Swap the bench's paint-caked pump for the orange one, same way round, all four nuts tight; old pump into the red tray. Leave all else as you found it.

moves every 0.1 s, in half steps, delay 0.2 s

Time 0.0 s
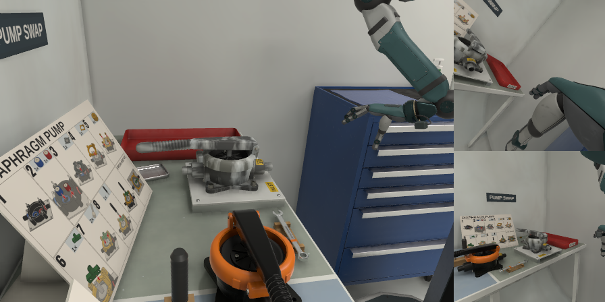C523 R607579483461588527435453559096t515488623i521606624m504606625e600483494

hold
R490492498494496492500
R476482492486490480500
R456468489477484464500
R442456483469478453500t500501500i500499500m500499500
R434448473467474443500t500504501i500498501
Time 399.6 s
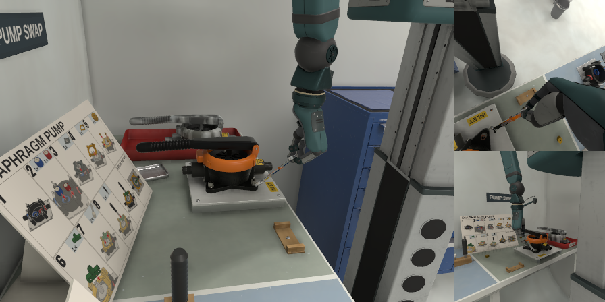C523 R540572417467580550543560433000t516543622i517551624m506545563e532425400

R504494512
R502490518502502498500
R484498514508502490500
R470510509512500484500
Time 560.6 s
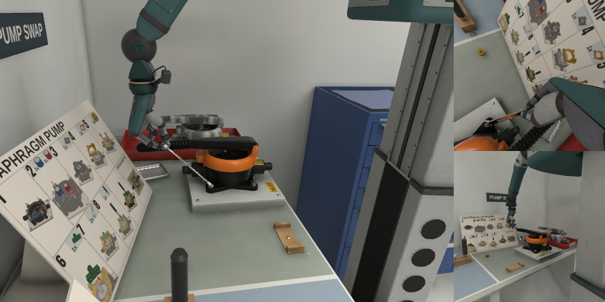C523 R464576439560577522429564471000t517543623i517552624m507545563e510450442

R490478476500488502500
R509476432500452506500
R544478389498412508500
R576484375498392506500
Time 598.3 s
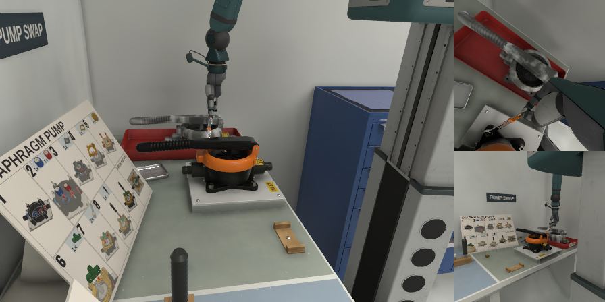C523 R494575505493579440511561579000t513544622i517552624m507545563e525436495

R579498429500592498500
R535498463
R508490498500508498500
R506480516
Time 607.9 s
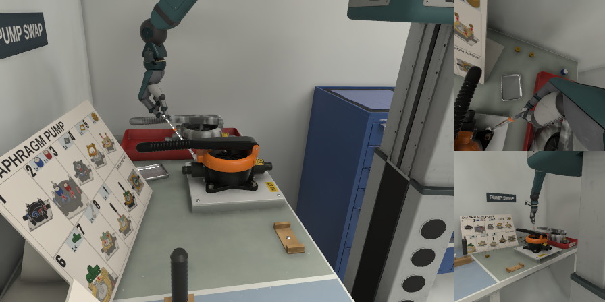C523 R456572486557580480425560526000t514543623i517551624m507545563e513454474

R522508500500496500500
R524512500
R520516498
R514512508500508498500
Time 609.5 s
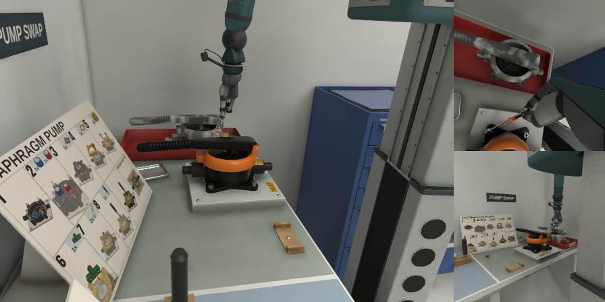C523 R500575502480580443525560576000t514543623i517551624m507545563e526430496

R520496482
R504486512500500498500
R502480528498490498500
R467482555500452498500
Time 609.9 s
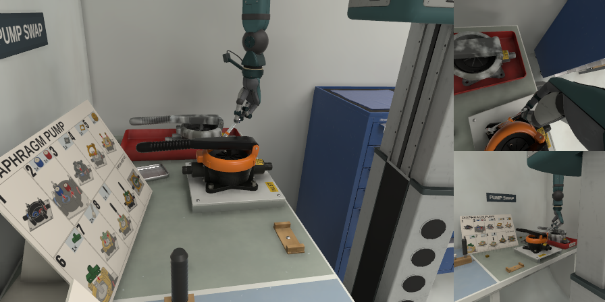C523 R512574493455580460559560554000t514543623i517551624m507545563e526427493

R415492577500410498500
R377498576500388498500
R365500548500384500500
R360500516500384502500
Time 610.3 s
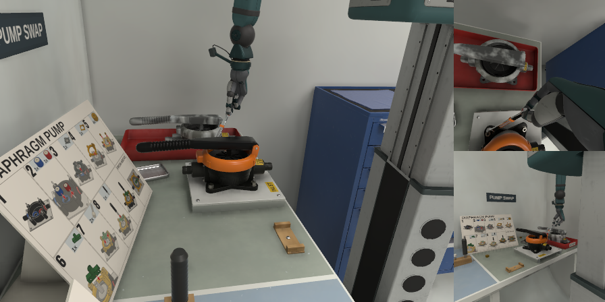C523 R505571502471580447539560570000t514543623i517551624m507545563e529426497

R356498483500382502500
R361500452500384502500
R373500426500384502500
R392500400500384502500
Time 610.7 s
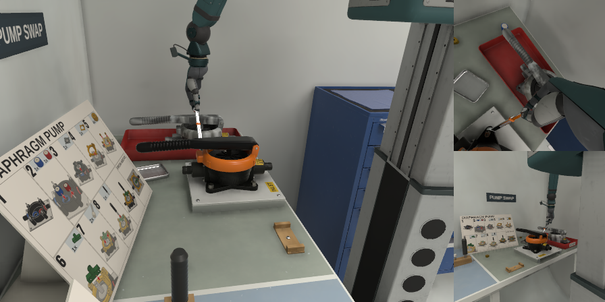C523 R475571506526579445467561572000t514543623i517551624m507545563e522439492

R418500387500392502500
R455500419500430502500
R485500466500472502500
hold
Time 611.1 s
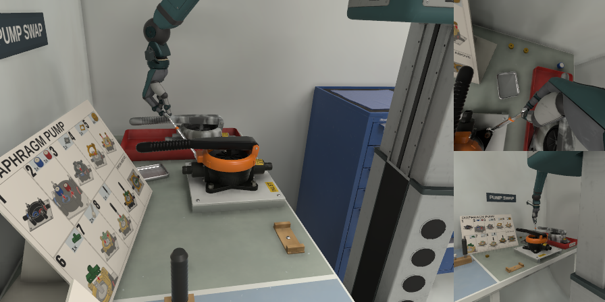C523 R458571490556579475428561533000t514543623i517551624m507545563e514453477

hold
hold
hold
R510506496
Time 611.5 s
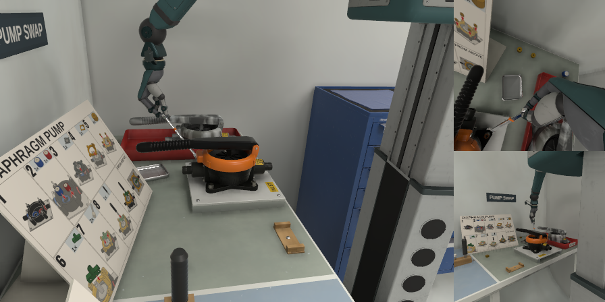C523 R456571486558580482424560524000t514543623i517551624m507545563e513454474

R520514500498502498500
R522518500
R518518500
R516510506500508500500
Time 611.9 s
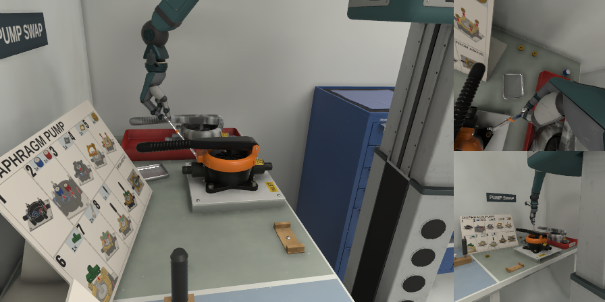C523 R458573486558579481424561524000t514543623i517551624m507545563e513454474

R516504522500522500500
R533500551500552502500
R559498573500580504500
R585498579500600504500
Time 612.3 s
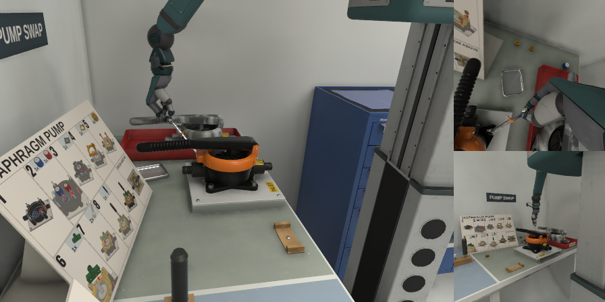C523 R461575487557579477426561529000t514543623i517551624m507545563e514453476

R607500568500612502500
R621500546500616500500
R628502522498616500500
R630504496498616500500
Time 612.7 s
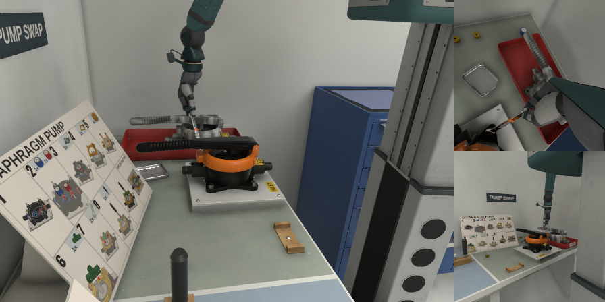C523 R479575502523580445467560573000t514543623i517551624m507545563e519442488

R627504468498618500500
R617504440498618500500
R597502426498608500500
R557500451498566500500
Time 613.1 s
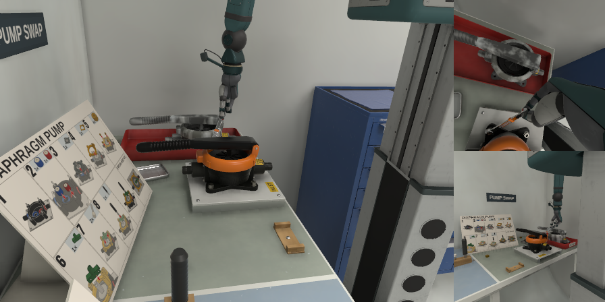C523 R503575500474580446532560573000t514543623i517551624m507545563e526430495

R520496486
R504486512498500498500
R498478526500488498500
R465482555500452498500
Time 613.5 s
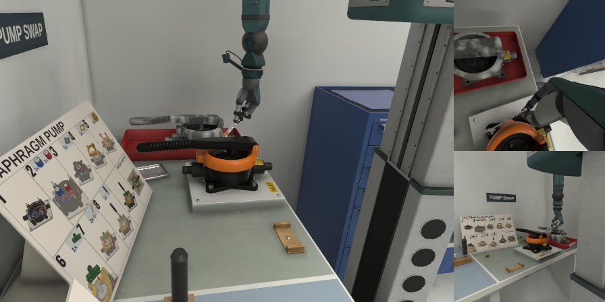C523 R512575493455580460558560555000t514543623i517551624m507545563e526427493

R415490575500410498500
R377496574500388498500
R363500548500384500500
R356500513500384500500
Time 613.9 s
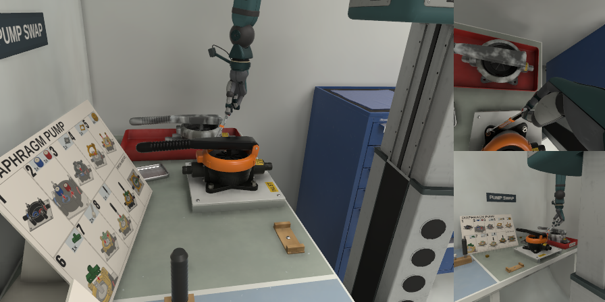C523 R502571504477580444531560574000t514543623i517551624m507545563e528426497

R356498481500382502500
R363500450500384502500
R377500422500384502500
R394500398500384502500
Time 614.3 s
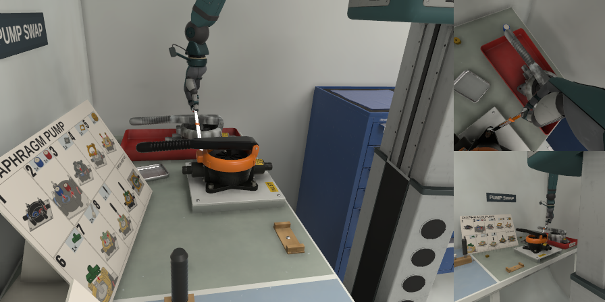C523 R475571505527579445466561572000t514543623i517551624m507545563e522439492

R420500385500392502500
R457500419500430502500
R485500466500472502500
hold
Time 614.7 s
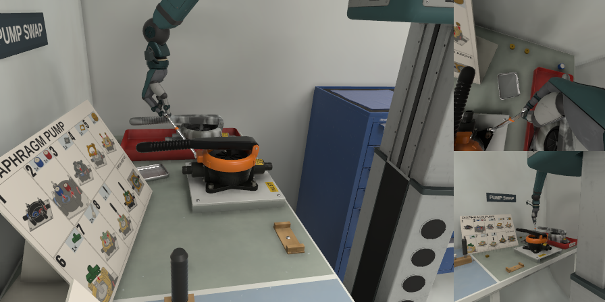C523 R456571486557579480425561527000t514543623i517551624m507545563e514453476

hold
hold
R500500496
R504506496500500498500
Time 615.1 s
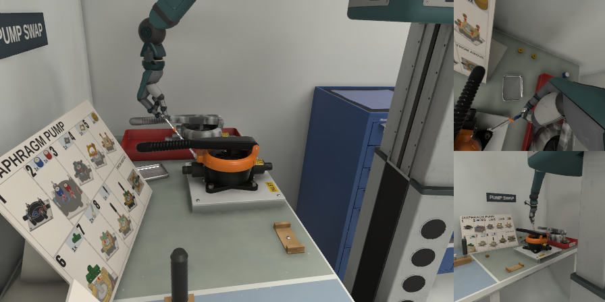C523 R456571485558580483423560523000t514543623i517551624m507545563e513454473

R512516498498500494500
R518522500498500494500
R518520500
R516514504500504500500
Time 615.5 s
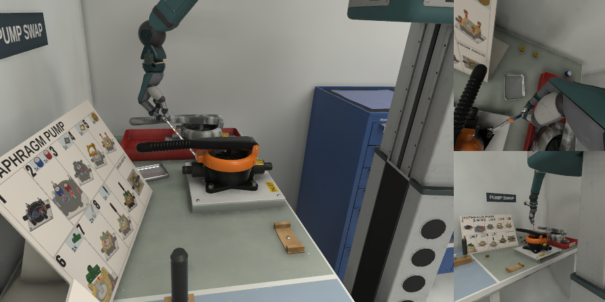C523 R457574485560578482425562522000t514543623i517551624m507545563e513456473

R512506514500514500500
R529504536500536502500
R553498559502564506500
R583498577502590506500
